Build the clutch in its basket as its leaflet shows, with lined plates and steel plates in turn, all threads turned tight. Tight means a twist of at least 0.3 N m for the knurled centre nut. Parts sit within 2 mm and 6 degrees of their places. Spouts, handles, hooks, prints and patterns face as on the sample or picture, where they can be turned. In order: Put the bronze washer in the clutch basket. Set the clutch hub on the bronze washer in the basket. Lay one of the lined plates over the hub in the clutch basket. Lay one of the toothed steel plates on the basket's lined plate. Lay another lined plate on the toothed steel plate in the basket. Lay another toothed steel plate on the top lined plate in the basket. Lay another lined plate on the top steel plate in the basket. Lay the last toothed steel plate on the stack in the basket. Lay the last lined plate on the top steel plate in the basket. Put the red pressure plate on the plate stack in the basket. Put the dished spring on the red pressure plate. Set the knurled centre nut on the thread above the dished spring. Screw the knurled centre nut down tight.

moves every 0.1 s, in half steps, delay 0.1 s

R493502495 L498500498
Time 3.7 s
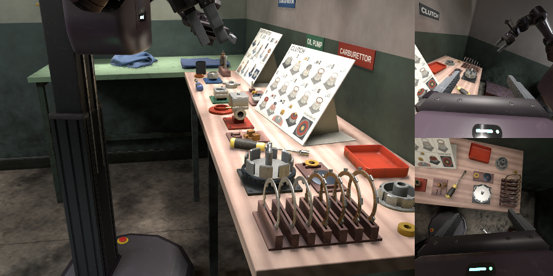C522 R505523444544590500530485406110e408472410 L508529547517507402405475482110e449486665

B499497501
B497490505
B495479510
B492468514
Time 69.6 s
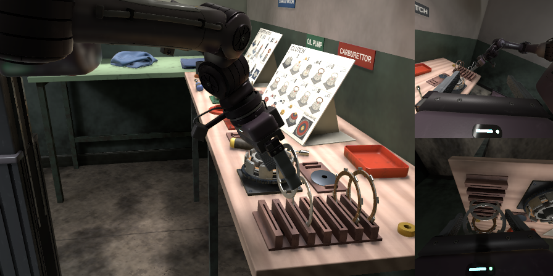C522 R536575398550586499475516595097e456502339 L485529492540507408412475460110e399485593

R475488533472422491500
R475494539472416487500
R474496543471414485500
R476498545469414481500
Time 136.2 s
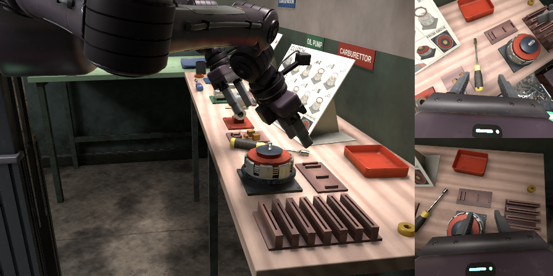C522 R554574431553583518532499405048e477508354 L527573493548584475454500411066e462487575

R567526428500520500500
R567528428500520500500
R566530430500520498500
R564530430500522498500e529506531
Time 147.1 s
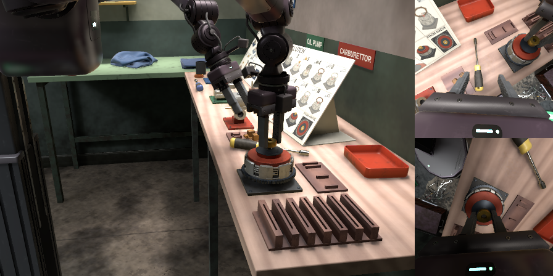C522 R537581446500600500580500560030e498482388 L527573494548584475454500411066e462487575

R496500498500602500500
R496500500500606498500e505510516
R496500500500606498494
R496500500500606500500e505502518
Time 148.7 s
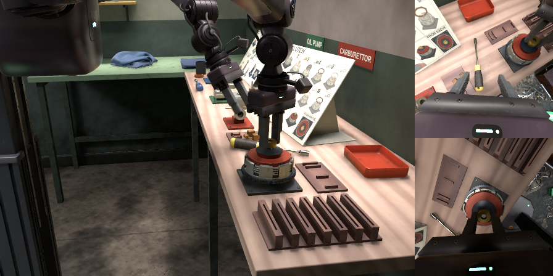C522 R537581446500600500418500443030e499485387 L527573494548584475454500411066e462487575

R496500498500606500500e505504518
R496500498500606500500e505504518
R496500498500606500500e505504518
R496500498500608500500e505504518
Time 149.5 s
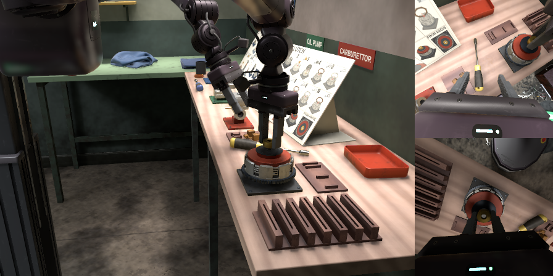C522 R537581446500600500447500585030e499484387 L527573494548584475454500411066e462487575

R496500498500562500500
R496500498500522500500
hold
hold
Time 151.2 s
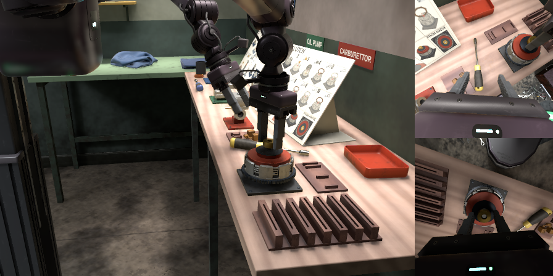C522 R537581446500600500433500574044e498482388 L527573493548584475454500411066e462487575

R496500500500392500500
R496500498500392500500e503480526
R496500498500392500500
R496500498500392500500
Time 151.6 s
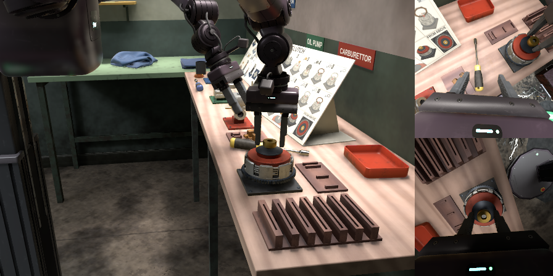C522 R537581446500600500401500512044e498478389 L527573493548584475454500411066e462487575

R496502500500392500500e505498524
R496502498500392498500
R498500498500392498500e505506516
R498500498500392500500e507516516
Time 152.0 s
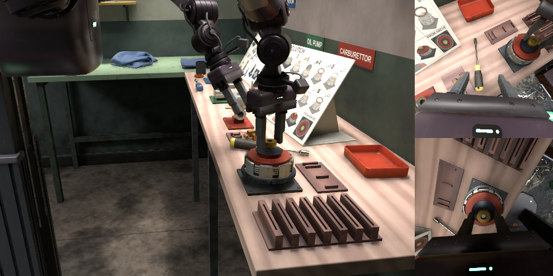C522 R537581446500600500424500435044e498474391 L527573494548584475454500411066e462487575

R496502498500392500500
R496500498500392500500e505508516
R496498500498392500500e507512518
R496502500500392500500e507512518
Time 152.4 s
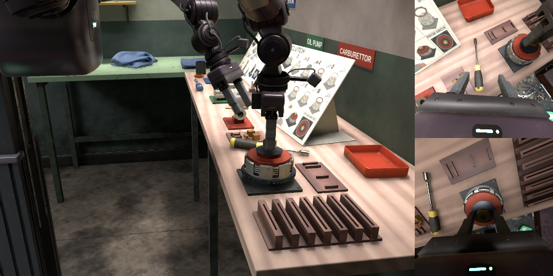C522 R537581446500600500496500400044e498474391 L527573494548584475454500411066e462487575

R496502498500392500500e506512512
R496500498500392500500
R496500498500392500500e505508516
R498500498500392500500e506510512
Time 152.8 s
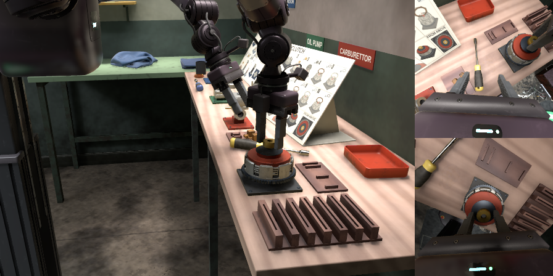C522 R537581446500600500571500430044e498474392 L527573493548584475454500411066e462488575

R496502498500392500500e507514516
R496500498500392500500e507514516
R496500498500392500500e505508516
R498500498500392500500e506510514
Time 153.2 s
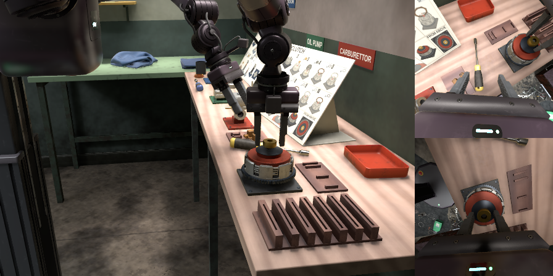C522 R537581446500600500600500504044e498474391 L527573494548584475454500411066e462487575

R496500500500396500482
R496502500500414500500
R496500500500446500500
R496500498500514500500
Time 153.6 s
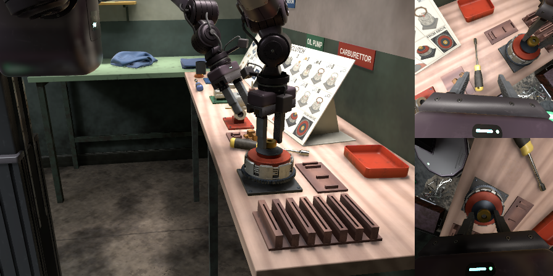C522 R537581446500600500574500568044e497473392 L527573494548584475454500411066e462487575

R498500498500578500500
R496502496500604500500
R496502498500610500500
R496502498500610500494
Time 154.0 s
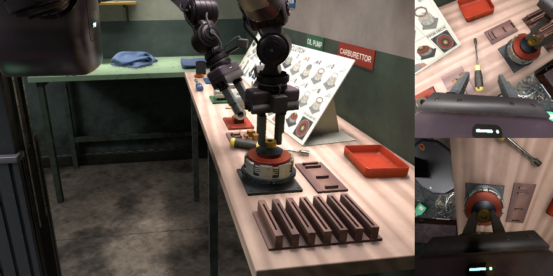C522 R537581446500600500598500519030e498476390 L527573494548584475454500411066e462487575

R496502498500610500500
R496502498500610500500
R496502498500610500500
R496502498500608500500e506526508
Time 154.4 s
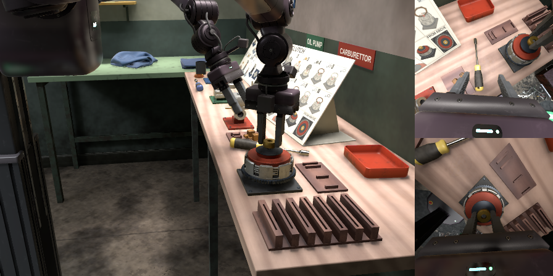C522 R537581446500600500580500440029e498482388 L527573494548584475454500411066e462487575

R496502498500608500500e505508516
R496502498500610500500e505502518
R496502498500610498500e505504518
R496502498500608500500e505508516
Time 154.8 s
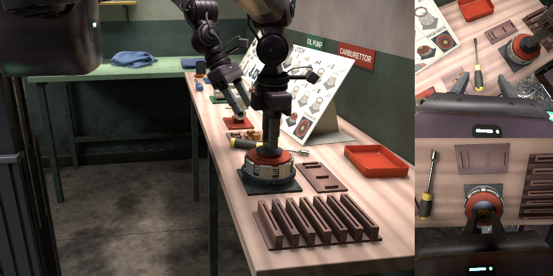C522 R537581446500600500509500400029e499484387 L527573494548584475454500411066e462487575

R496502498500608500500e505508516
R496502498500610498500
R496502498500610500500e505508516
R496502498500610500500
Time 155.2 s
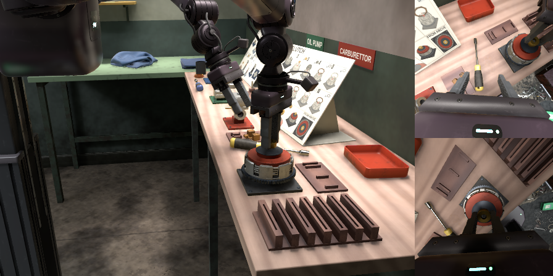C522 R537581446500600500433500426029e499485387 L527573494548584475454500411066e462487575

R496502498500608500500e505504518
R496502498500608500500
R496502498500610500500e505504518
R496502498500610500500e505502518
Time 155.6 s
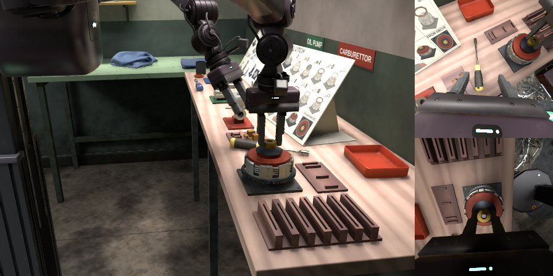C522 R537581446500600500400500500029e499486387 L527573494548584475454500411066e462488575

R496502498500610498500e505502518
R496502498500610498500e505510516
R496502498500608500500e505504518
R496502498500608498500
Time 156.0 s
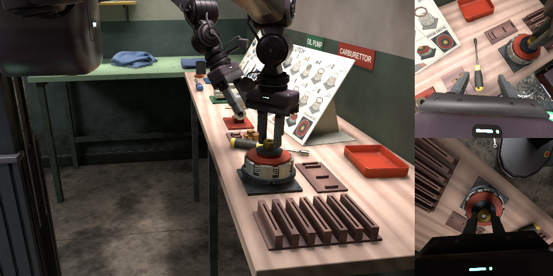C522 R537581446500600500433500574029e499485387 L527573494548584475454500411066e462487575

R496502498500602498500e506518514
R496502498500564500500
hold
hold
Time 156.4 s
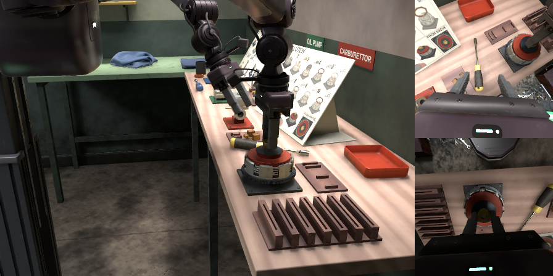C522 R537581446500600500485500599029e499486386 L527573494548584475454500411066e462487575

hold
R498502498500522500515
R496502498500534500500
R496502498500484500500
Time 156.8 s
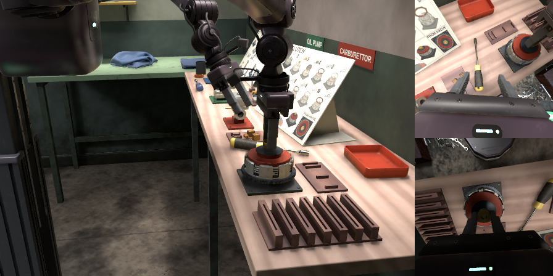C522 R537581446500600500495500600029e499487386 L527573494548584475454500411066e462487575

R496502498500424500500
R498500498500396500500e505482524
R498498500500390500500
R496500500500392500500
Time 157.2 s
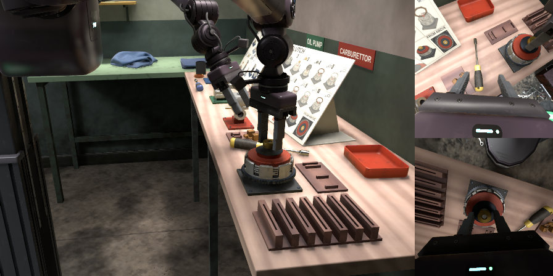C522 R537581446500600500444500583044e499485387 L527573493548584475454500411066e462487575

R496500500500390500500e503478524
R496500498500390498500
R496500498500392498500
R496500498500392500500e503480530
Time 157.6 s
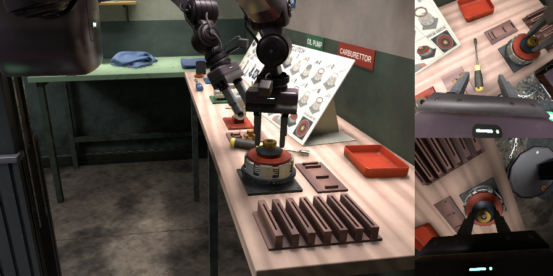C522 R537581446500600500401500514044e498479389 L527573494548584475454500411066e462487575

R498500500498390500500e505490530
R498500500498390500500
R496502500500392500500e505508516
R496500498500392500500e506510514
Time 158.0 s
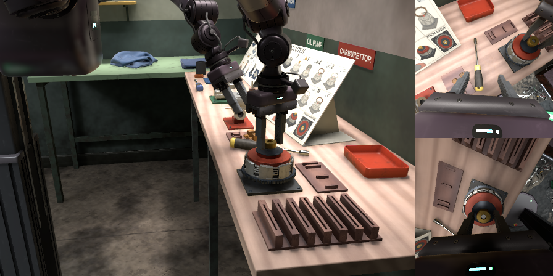C522 R537581447500600500430500428044e498475391 L527573494548584475454500411066e462488575

R496500496500392500500e506510514
R498500498500390500500e506510514
R496500500500390500500e505508516
R496500500500390500500e507512518
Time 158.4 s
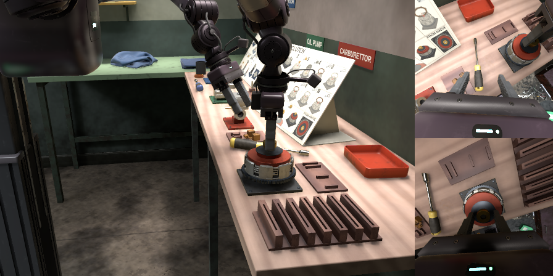C522 R537581446500600500495500400044e498475391 L527573493548584475454500411066e462488575

R496500498500392500500
R496502498500392500500e506508514
R498500498500392500500e508516514
R496502498500392500500e507512518
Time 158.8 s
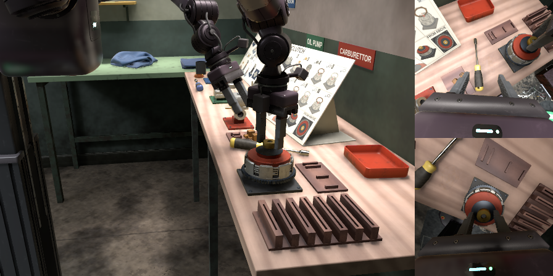C522 R537581446500600500570500429044e498474391 L527573494548584475454500411066e462487575

R496500498500390500500e505508516
R496500500500390500500e505508518
R496500500500392500500e506510514
R496500498500390500500
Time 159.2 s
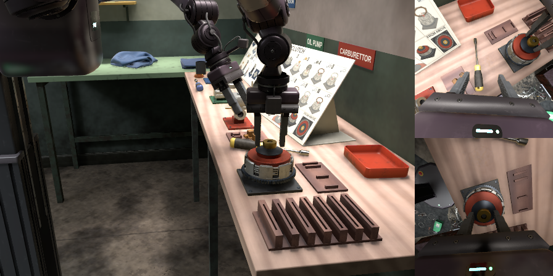C522 R537581446500600500600500504044e498475391 L527573494548584475454500411066e462488575

R496502498500394500481
R498500500500414500500
R498500498500448500500
R496502498500516500500
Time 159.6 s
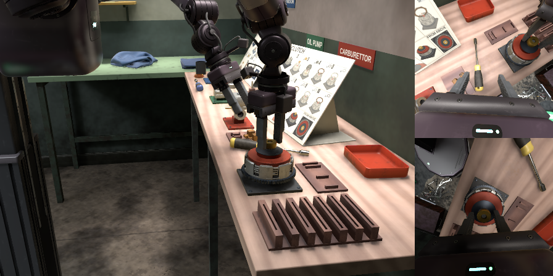C522 R537581446500600500574500568044e497471393 L527573494548584475454500411066e462487575

R496500500500578500500
R496502498500604500500
R496500498500608500500
R496500498500610500494
